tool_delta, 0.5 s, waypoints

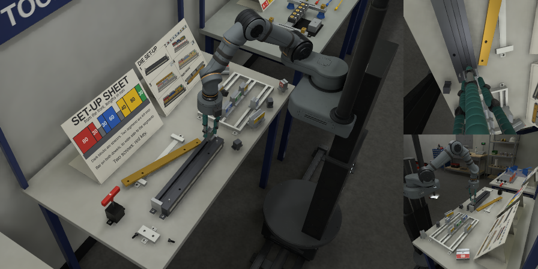R 35 1331 1261, -1 100 0, -100 -1 3, 35. Base. Camera 2295, 0 73 68, 100 0 0

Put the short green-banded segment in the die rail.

R492498525500500500490 B500500500
